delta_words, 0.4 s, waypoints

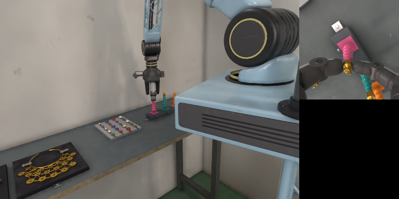R -3 344 1052, -1 100 0, -2 0 100, 12, tips 0 -21 158, 30 113 166, 0 15 160, -30 112 166. Base. Camera 457, -2 31 95, 100 7 0

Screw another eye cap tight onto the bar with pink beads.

R down 1 near 1 cw 53 close 4t500502499i500500500m500499499r500500500 B500500500
